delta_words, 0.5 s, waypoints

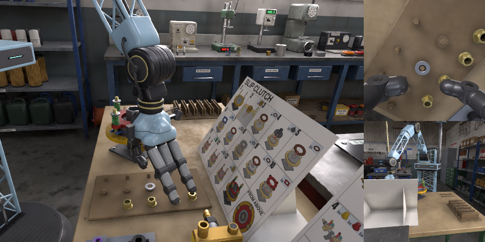R -65 399 552, -1 100 1, 69 1 -73, 41, tips 0 -34 158, 30 119 162, 0 31 161, -30 125 157. Base. Camera 1308, 2 41 91, 100 -4 0

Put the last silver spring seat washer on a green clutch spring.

R down 7 tipright 1 close 11t500506500i500506495m500494500r500500500 B500500500
